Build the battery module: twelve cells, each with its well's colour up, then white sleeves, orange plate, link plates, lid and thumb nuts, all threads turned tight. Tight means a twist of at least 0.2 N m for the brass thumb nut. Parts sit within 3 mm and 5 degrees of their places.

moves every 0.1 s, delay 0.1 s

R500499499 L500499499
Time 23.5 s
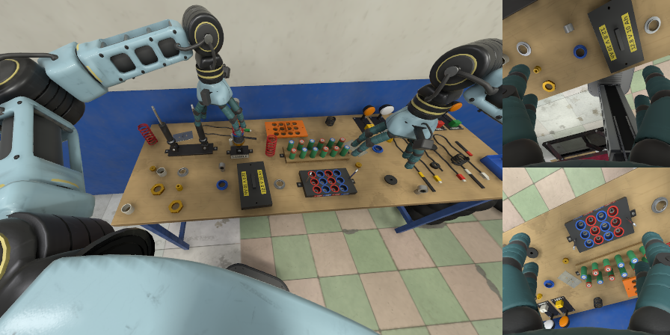C555 R588591324500600500405500531112t519434631i519566631m481566631r481434631e616547253 L476587349500600500595500469112t519566631i519434631m481434631r481566631e410544311

B502497505
B509491517
R500500499 L500500499 B517483533
B526475549
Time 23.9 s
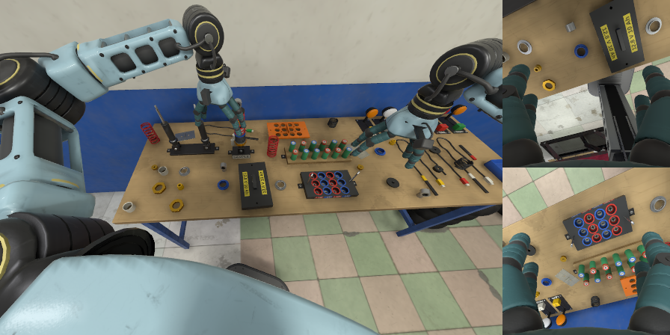C555 R588591324500600500405500531112t519434631i519566631m481566631r481434631e616547252 L477587349500600500595500469112t519566631i519434631m481434631r481566631e412544313

B532468561
L503500500 B537465569
B538464571
B538465570
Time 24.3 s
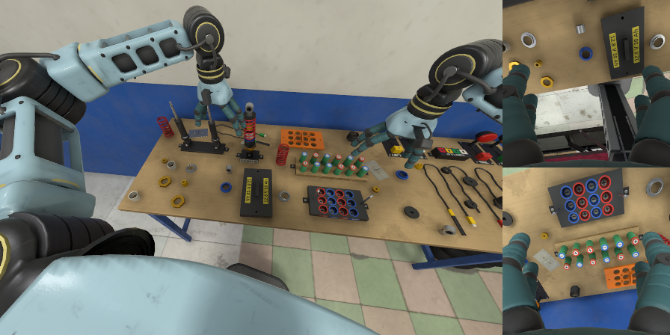C555 R588592324500600500405500531112t519434631i519566631m481566631r481434631e615547253 L476587349500600500595500469112t519566631i519434631m481434631r481566631e410544312

B534468564
B528473553
B520480539
B512488523
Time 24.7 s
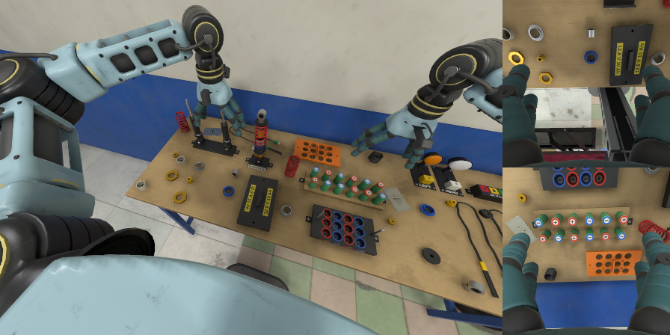C555 R587592324500600499405500531112t519434631i519566631m481566631r481434631e615547252 L476587348500600500595500469112t519566631i519434631m481434631r481566631e409544310

hold
hold
hold
hold
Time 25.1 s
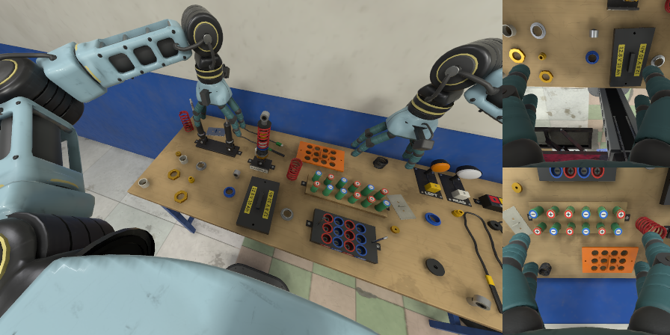C555 R588591324500600500405500531112t519434631i519566631m481566631r481434631e616547253 L476587348500600500595500469112t519566631i519434631m481434631r481566631e410544311

hold
hold
hold
hold
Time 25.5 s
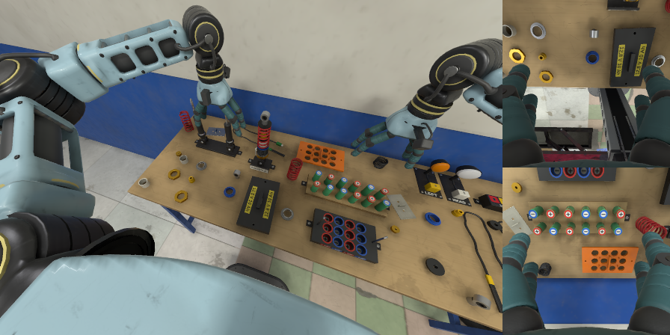C555 R588592324500600500405500531112t519434631i519566631m481566631r481434631e615547253 L476587349500600500595500469112t519566631i519434631m481434631r481566631e410544311

hold
R497499500500490500500t500511500i500490500m500490500r500510500
R495500502500479500500t500512500i500488500m500488500r500512500
R491500503500465500500t500511500i500489500m500489500r500511500
